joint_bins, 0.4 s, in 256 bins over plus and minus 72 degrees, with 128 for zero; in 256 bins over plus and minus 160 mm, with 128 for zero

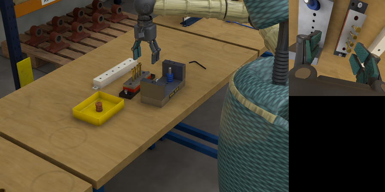R joints 98 38 92 93 98 97 -54, 796 -147 149, -1 0 -100, 94 34 -1, 75. Torso joints 556. Base. Camera -605 1041 1051, 66 -55 -51, -65 -76 -3

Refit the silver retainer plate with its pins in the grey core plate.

125 121 128 119 125 126 125 171 128 128 128 128
